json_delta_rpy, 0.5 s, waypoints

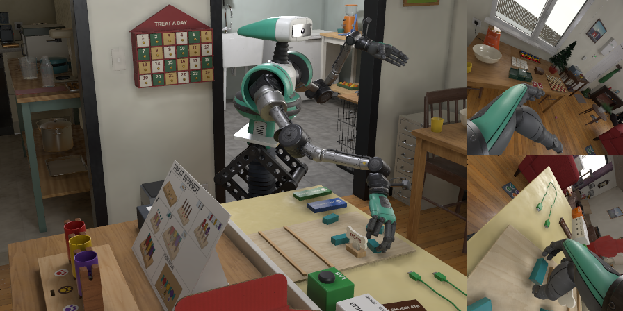R 509 -670 834, -29 -17 -94, 55 -84 -2, 63, tips 15 8 124, 24 86 126, 6 85 126, -10 40 66, -21 39 60. L 477 311 1226, 55 -75 -37, -77 -63 12, 96, tips 15 12 123, 21 -106 124, 4 -106 125, -13 -107 122, -28 -104 102. Base. Camera 587 -2144 1592, -31 89 -32, 95 33 -1

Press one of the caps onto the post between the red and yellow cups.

{"right": {"position": {"x": -0.7, "y": -0.6, "z": -8.9}, "rotation": {"roll": -0.4, "pitch": -0.1, "yaw": -0.3}, "grip": 0.49, "thumb": {"thumb_x": 0.0, "thumb_y": 7.5, "thumb_z": 0.0}, "index": {"index_x": 0.0, "index_y": -8.4, "index_z": 0.0}, "middle": {"middle_x": 0.0, "middle_y": -11.1, "middle_z": 0.0}, "ring": {"ring_x": -0.1, "ring_y": -0.1, "ring_z": -0.1}, "little": {"little_x": 0.3, "little_y": 0.0, "little_z": 0.1}}, "left": {"position": {"x": 0.7, "y": -0.3, "z": 0.2}, "rotation": {"roll": 0.2, "pitch": -0.2, "yaw": -0.1}}, "base": {"forward": -0.5, "left": -0.5, "turn_left": 0.0}}
